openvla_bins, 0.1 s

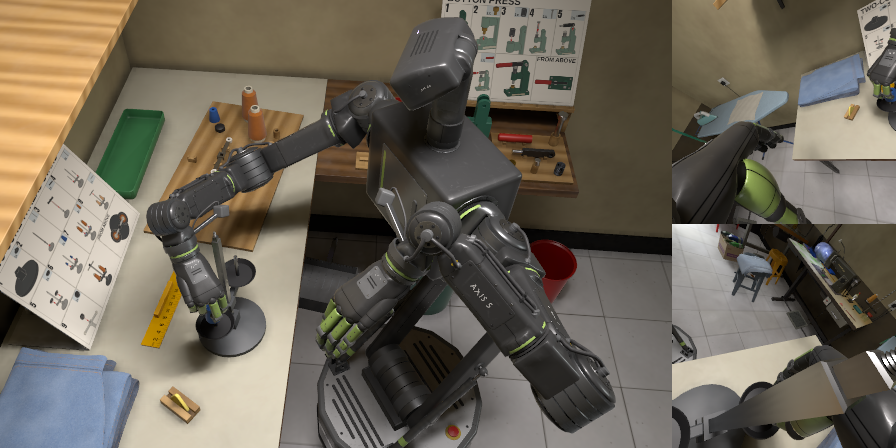R -253 173 1336, -1 64 77, 56 64 -53, 17, tips 15 28 124, 24 59 125, 6 62 125, -10 43 56, -22 42 51. L 32 157 1011, -2 65 76, 89 -33 31, 96, tips 15 12 123, 21 -106 124, 4 -106 125, -13 -107 122, -28 -104 102. Base. Camera 1311, 2 -66 -75

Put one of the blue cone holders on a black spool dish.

127 133 133 128 128 128 7 128 128 128 128 128 128 128 128 128 128 128 128 128 128 128 128 128 128 128 128 128 255 128 128 128 128 128 128 128 128 128 128 128 128 128 128 128 128 128 128
